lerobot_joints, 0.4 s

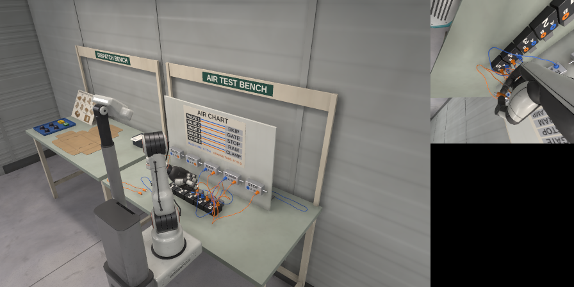R joints -57 4 133 -81 89 -23, 385 95 1064, 24 -96 -12, 55 24 -80, 0, tips 25 51 154, 26 79 156, 10 64 88, -15 61 79, -31 60 72. Torso joints 547. Base. Camera -588 -865 2063, 67 58 -46, 64 -77 -2
{"j1.pos": -56.6, "j2.pos": 3.8, "j3.pos": 132.6, "j4.pos": -80.6, "j5.pos": 89.5, "j6.pos": -23.4, "grip.pos": 0, "thumb_x.pos": 24.9, "thumb_y.pos": 51.5, "thumb_z.pos": 154.3, "index_x.pos": 26.5, "index_y.pos": 79.0, "index_z.pos": 156.4, "middle_x.pos": 9.6, "middle_y.pos": 64.1, "middle_z.pos": 88.3, "ring_x.pos": -14.6, "ring_y.pos": 61.1, "ring_z.pos": 78.8, "little_x.pos": -31.2, "little_y.pos": 60.0, "little_z.pos": 71.5, "t1.pos": 547.5, "forward.pos": 0.0, "left.pos": 0.0, "turn_left.pos": 0.0}

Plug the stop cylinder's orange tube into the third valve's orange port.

{"j1.pos": -61.8, "j2.pos": 6.6, "j3.pos": 133.0, "j4.pos": -90.4, "j5.pos": 88.6, "j6.pos": -3.8, "grip.pos": 0, "thumb_x.pos": 28.0, "thumb_y.pos": 71.9, "thumb_z.pos": 144.1, "index_x.pos": 29.9, "index_y.pos": 59.9, "index_z.pos": 145.2, "middle_x.pos": 9.7, "middle_y.pos": 64.1, "middle_z.pos": 88.2, "ring_x.pos": -15.0, "ring_y.pos": 61.3, "ring_z.pos": 78.2, "little_x.pos": -31.0, "little_y.pos": 60.1, "little_z.pos": 71.3, "t1.pos": 547.5, "forward.pos": 0.1, "left.pos": 0.1, "turn_left.pos": 0.0}
